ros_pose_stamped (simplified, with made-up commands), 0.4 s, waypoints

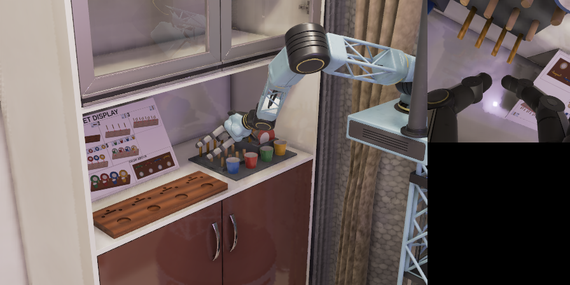R 703 336 149, 89 3 -46, -23 90 -37, 13, tips 0 -22 175, 30 123 158, 0 14 176, -30 123 158. Camera -949 1700 970, 72 -58 -37, -63 -77 -1
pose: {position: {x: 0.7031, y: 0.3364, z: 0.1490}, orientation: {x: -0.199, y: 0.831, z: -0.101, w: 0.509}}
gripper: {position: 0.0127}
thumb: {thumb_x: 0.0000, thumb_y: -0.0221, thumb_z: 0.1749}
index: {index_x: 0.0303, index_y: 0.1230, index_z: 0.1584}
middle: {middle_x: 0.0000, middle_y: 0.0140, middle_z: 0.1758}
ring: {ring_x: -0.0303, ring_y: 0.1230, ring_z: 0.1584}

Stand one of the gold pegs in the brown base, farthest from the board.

pose: {position: {x: 0.7270, y: 0.3200, z: 0.1509}, orientation: {x: -0.187, y: 0.804, z: -0.161, w: 0.540}}
gripper: {position: 0.0193}
thumb: {thumb_x: 0.0000, thumb_y: -0.0228, thumb_z: 0.1758}
index: {index_x: 0.0303, index_y: 0.1251, index_z: 0.1566}
middle: {middle_x: 0.0000, middle_y: 0.0204, middle_z: 0.1784}
ring: {ring_x: -0.0303, ring_y: 0.1251, ring_z: 0.1566}
